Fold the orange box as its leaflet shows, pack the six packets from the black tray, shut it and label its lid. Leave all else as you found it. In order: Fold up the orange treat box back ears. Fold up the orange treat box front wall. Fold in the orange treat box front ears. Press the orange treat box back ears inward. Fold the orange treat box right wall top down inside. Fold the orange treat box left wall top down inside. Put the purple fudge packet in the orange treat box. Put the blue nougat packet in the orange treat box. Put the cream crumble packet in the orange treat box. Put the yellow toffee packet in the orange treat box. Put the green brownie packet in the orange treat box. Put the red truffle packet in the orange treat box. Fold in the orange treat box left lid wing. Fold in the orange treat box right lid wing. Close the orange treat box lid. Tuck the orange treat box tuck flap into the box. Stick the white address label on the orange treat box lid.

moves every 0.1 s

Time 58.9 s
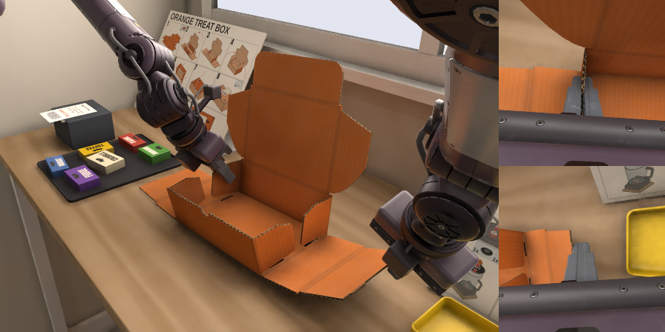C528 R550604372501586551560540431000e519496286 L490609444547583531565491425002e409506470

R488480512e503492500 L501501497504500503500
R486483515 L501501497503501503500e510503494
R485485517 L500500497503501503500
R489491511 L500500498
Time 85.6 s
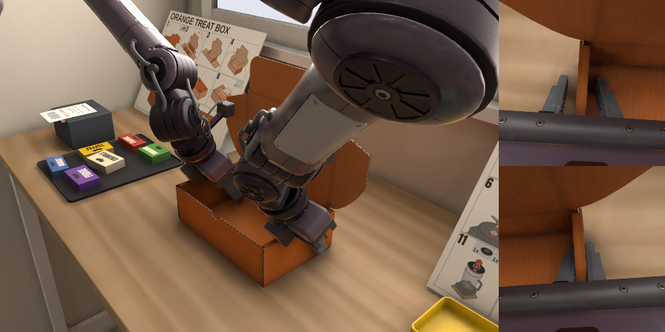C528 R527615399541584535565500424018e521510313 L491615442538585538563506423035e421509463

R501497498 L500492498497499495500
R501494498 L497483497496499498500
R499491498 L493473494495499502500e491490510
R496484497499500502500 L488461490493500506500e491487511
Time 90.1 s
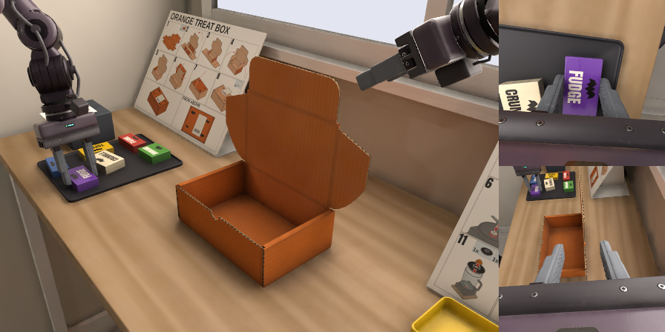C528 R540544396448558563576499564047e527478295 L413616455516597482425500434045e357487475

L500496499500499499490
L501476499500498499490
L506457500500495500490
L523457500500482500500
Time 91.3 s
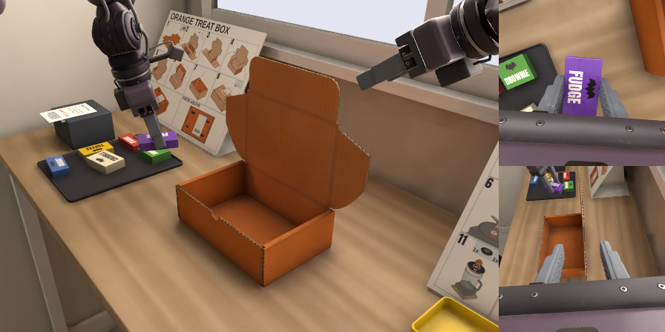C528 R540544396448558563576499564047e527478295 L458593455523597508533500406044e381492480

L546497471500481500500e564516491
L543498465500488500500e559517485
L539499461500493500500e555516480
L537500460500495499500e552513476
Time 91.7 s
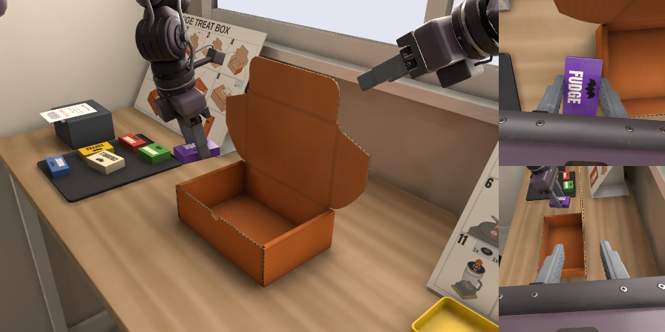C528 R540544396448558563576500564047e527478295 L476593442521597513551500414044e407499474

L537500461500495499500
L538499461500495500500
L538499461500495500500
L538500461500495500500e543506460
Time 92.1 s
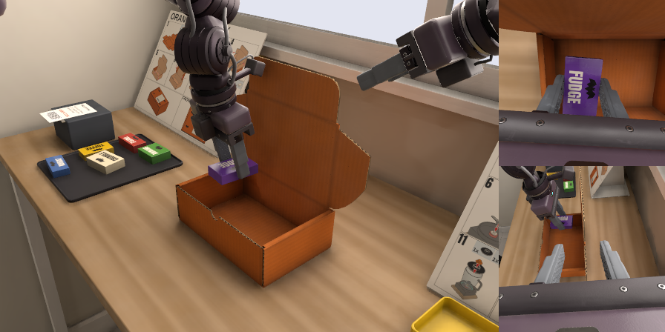C528 R540544396448558563576499564047e527478295 L496593423519597515558501419044e428505460

L537502463500495499500e540503457
L534513470500495499500e531506457
L528528480e522510459
L517542492500499499500e511514467
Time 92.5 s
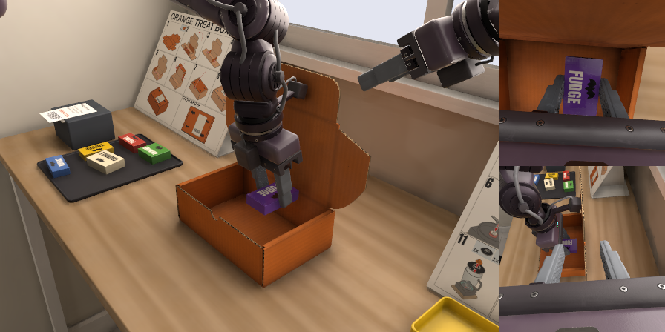C528 R540544395448557563576499564047e527478295 L511600409518597516564501423044e442507441

L506548501e504517473
L500535503
L498517502
L497508502
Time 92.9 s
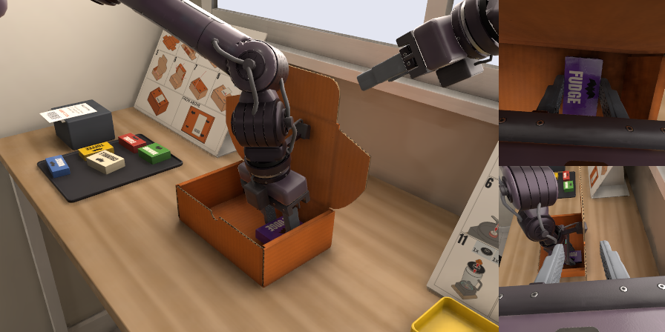C528 R540544396448558563576499564047e527478295 L514615409519597516564501423044e443513434

L498504500
hold
hold
L498501500500499500514
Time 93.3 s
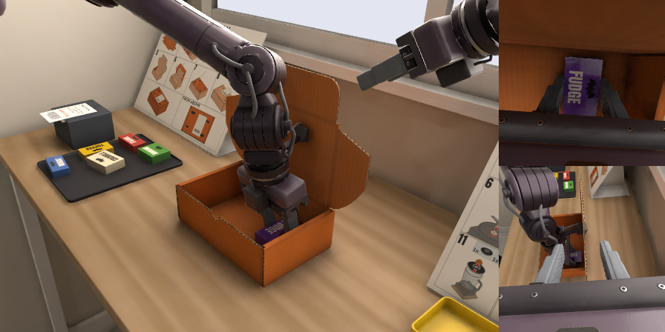C528 R540544396448557563576499564047e527478295 L513616409519597516564500423044e443513433

L498501500500499500511
hold
hold
hold
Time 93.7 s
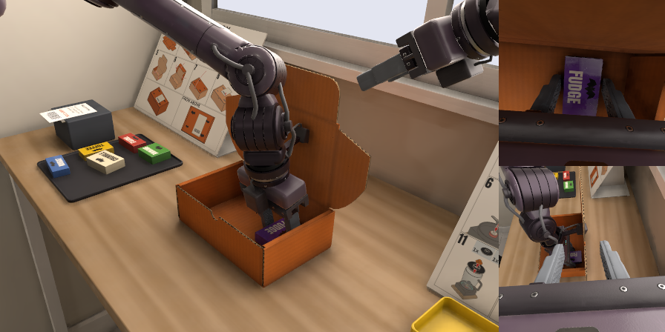C528 R540544396448557563576499564047e527478295 L513616409518597516565500424055e443513433

hold
L498494501
L497473500
L495453500e501483521
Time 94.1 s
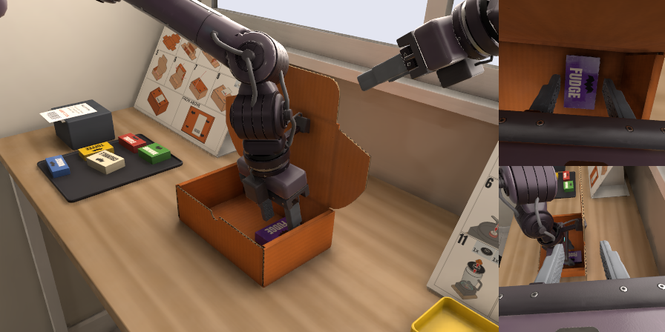C528 R540544395448557563576499564047e527478295 L513609409519597516565500424055e442512436

L485450505e496482528
L474458512e488486533
L465475525500501500500
L459490536
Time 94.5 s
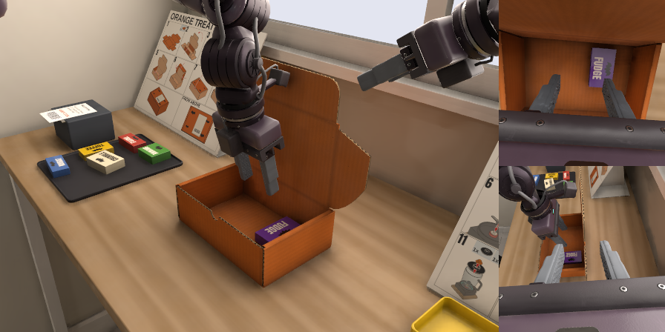C528 R540544395447557563576499564047e527478295 L504594414519597516564500423055e436506451

L456497542500501501500
L456499542e460492536
L457499541500501500500e457490533
L457499540500501500500e454489530
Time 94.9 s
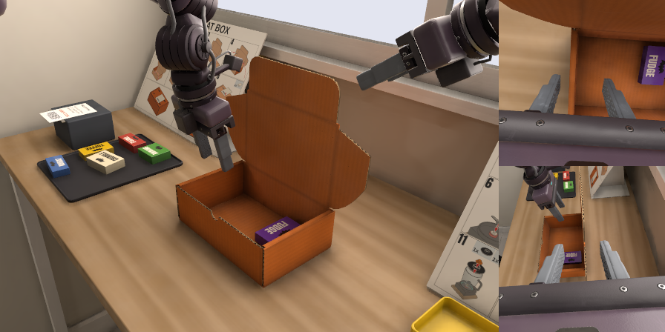C528 R540544396447557563576500564047e527478295 L483593435519597515563500422055e417503468

L457499539500501500500e452487526
L456499539500501500500
L453500536500501500500
L449501530500502501500
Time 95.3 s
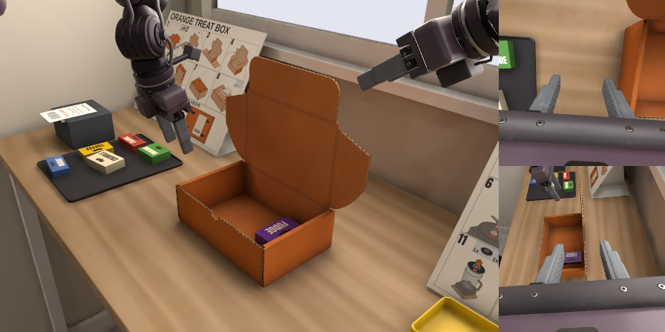C528 R540544396448557563576499564047e527478295 L463593451519597515561500421055e393497478

L446502522500502500500
L444503517500502500500
L443504514500502500500e446481497
L443504513500502500500
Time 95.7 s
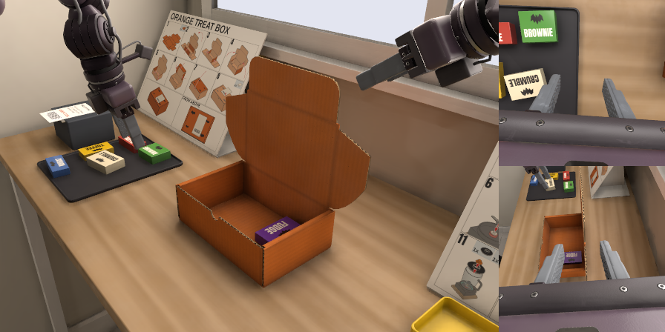C528 R540544396448557563576499564047e527478295 L438595458520597514558500419055e368490478

L443504513500502500500
L443504512500502500500
L442504512500503500500
L443504513
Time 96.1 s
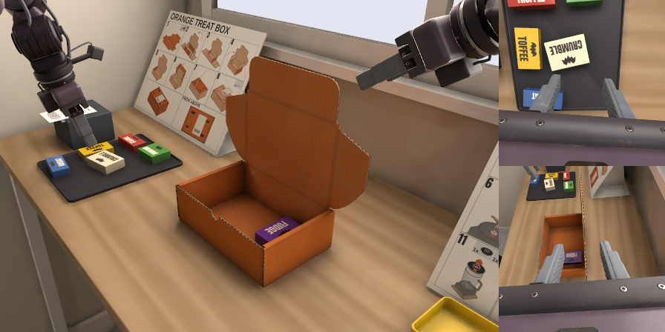C528 R540544396448558563576499564047e527478295 L413597464520597513556500417055e345480470

L443504513500502500500
L447504512500502500500
L468502507
L489500502501501500500
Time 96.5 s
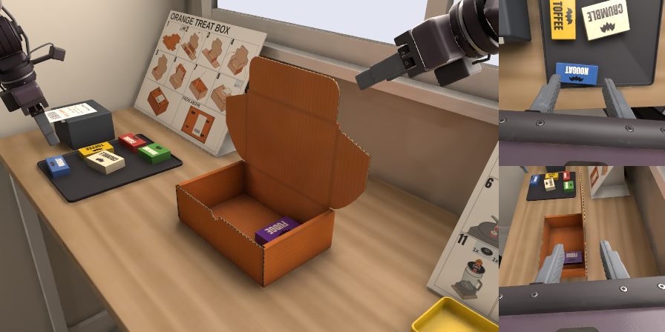C528 R540544396448558563576499564047e527478295 L396598468521597513554500416055e333471462

hold
L500500499500500500500
hold
hold
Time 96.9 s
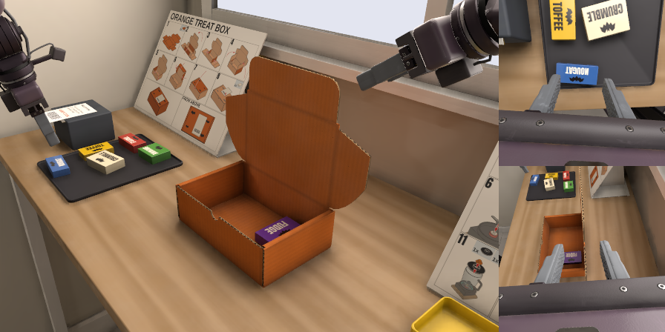C528 R540544396447558563576500564047e527478295 L396598468521597513553500415055e333471462

L499499499
hold
L500502500500500500540
L500507501500500500540
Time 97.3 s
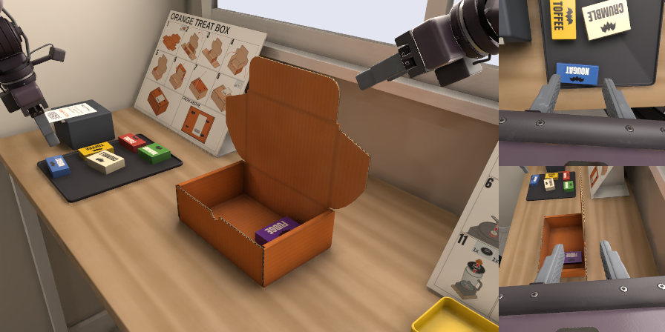C528 R540544396448558563576499564047e527478295 L396599468521597513553500415055e334471462

L499510501500500500540
L498511502500499500540
L498511502500499500533
L498510501
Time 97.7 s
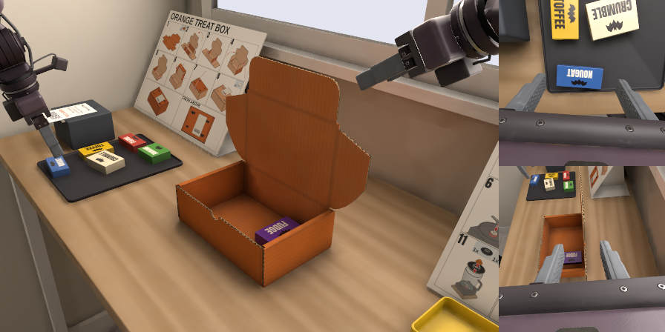C528 R540544396448558563576499564047e527478295 L395604470520597513554500416096e336474464

L498514501
L499522500
L500523499
L500518499
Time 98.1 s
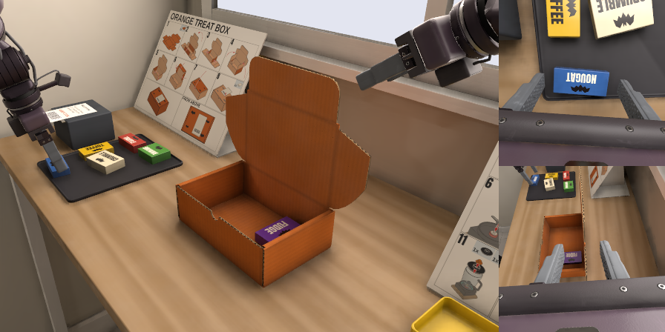C528 R540544396448558563577499564047e527478295 L395613470520597513554500416096e341479468

L500511499
L499506499
hold
L499500499
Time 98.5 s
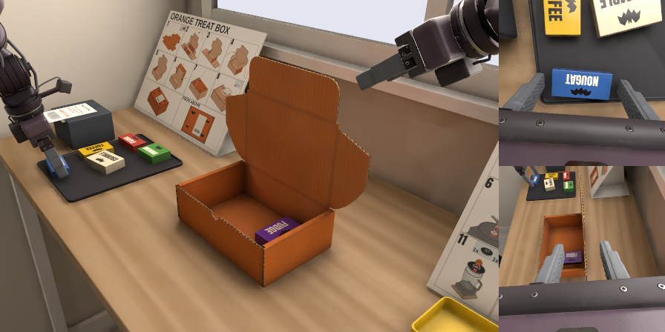C528 R540544396448558563576499564047e527478295 L395616470520597513554500416096e343482469

hold
hold
L500500500500500500460
L500500499500500500460
L500499499500500500460
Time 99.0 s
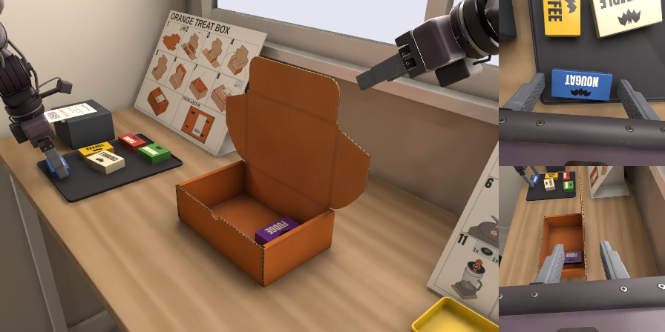C528 R540544396448558563576499564047e527478295 L395616470520597513554500416096e343482469

hold
L499499500501500500460
L499499499500500500460
L499500499500500500490
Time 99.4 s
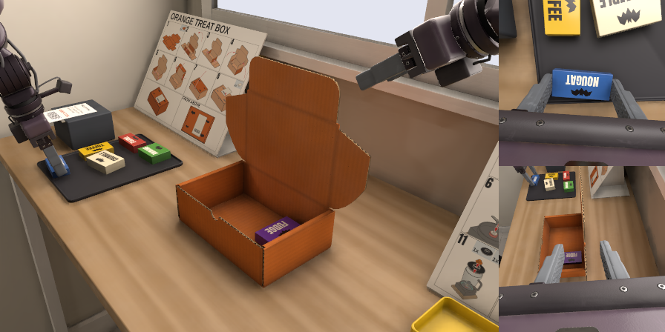C528 R540544396448558563576499564047e527478295 L395616470520597513554500416074e343482469

L500500500500500499490
L500496499500500500490
L502475499
L507455498
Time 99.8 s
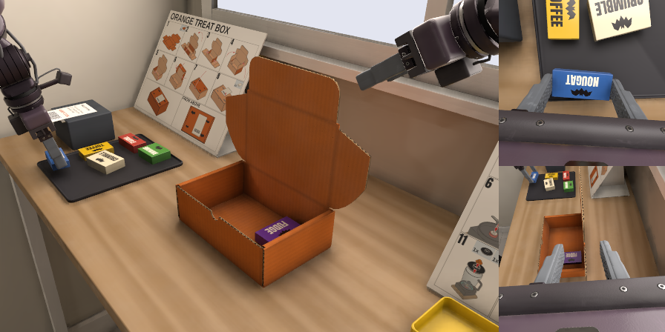C528 R540544396448558563576500564047e527478295 L396608470520597513554500416074e341479468

L524458493500499500500
L542472489500498500500
L553484489500497500500
L557491489500497500500e536523522
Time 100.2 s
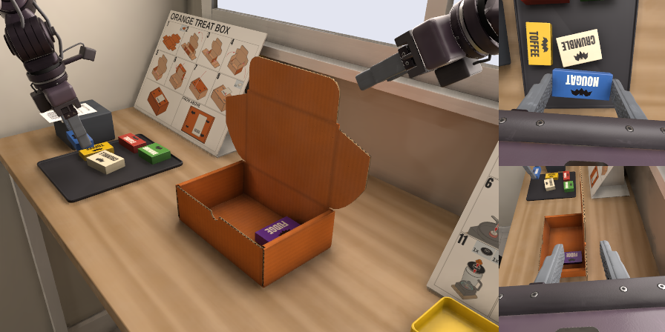C528 R540544396448558563577499564047e527478295 L415597466520597514557500418074e342478469

L558493488500498500500e546523523
L557493488500498500500e552521521
L555493486500497500500e556520517
L555493486500497500500
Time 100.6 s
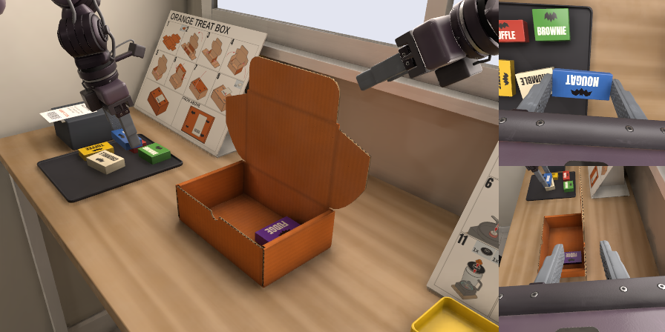C528 R540544396448558563576500564047e527478295 L440595461519597515560500420074e363488478

L555494484500497500500
L554494481500497500500
L549495473e560514497
L543497464500499500500
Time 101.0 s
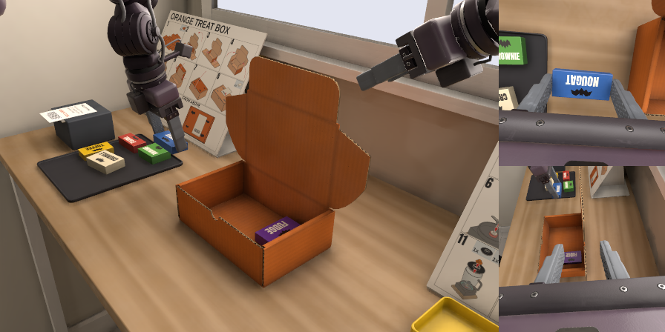C528 R540544396448558563576500564047e527478295 L464593451518597515563500422074e389495479

L538499457
L534499453500499499500
L532500452e552514475
L532500452e552512470
